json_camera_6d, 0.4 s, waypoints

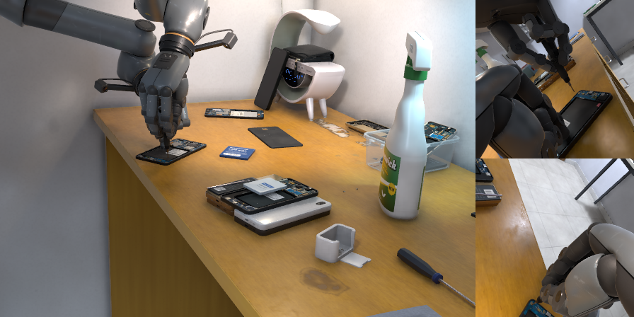R -124 -52 1088, -4 94 34, -39 30 -87, 0, tips 20 40 122, 24 52 124, 6 56 124, -14 43 56. L -136 -30 1185, 23 97 -8, -50 19 84, 0, tips 23 -44 81, 23 -40 120, 6 -44 75, -13 -40 67. Base. Camera 377, 4 -95 -32
{"right": {"position": [-0.124, -0.052, 1.088], "rotation": [0.921, 0.167, -0.351, -0.386, 0.297, -0.873], "gripper": 0.000, "thumb": [0.020, 0.040, 0.122], "index": [0.024, 0.052, 0.124], "middle": [0.006, 0.056, 0.124], "ring": [-0.014, 0.043, 0.056]}, "left": {"position": [-0.136, -0.030, 1.185], "rotation": [-0.835, 0.149, -0.530, -0.502, 0.190, 0.844], "gripper": 0.000, "thumb": [0.023, -0.044, 0.081], "index": [0.023, -0.040, 0.120], "middle": [0.006, -0.044, 0.075], "ring": [-0.013, -0.040, 0.067]}, "base": [0.000, 0.000, 0.000]}

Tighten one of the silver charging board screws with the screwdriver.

{"right": {"position": [-0.122, -0.051, 1.088], "rotation": [0.980, 0.096, -0.172, -0.194, 0.320, -0.927], "gripper": 0.000, "thumb": [0.018, 0.059, 0.114], "index": [0.023, 0.045, 0.121], "middle": [0.006, 0.041, 0.116], "ring": [-0.013, 0.042, 0.056]}, "left": {"position": [-0.137, -0.024, 1.187], "rotation": [-0.835, 0.150, -0.529, -0.502, 0.184, 0.845], "gripper": 0.000, "thumb": [0.024, -0.043, 0.081], "index": [0.023, -0.035, 0.118], "middle": [0.006, -0.044, 0.076], "ring": [-0.013, -0.040, 0.067]}, "base": [0.000, 0.000, 0.000]}
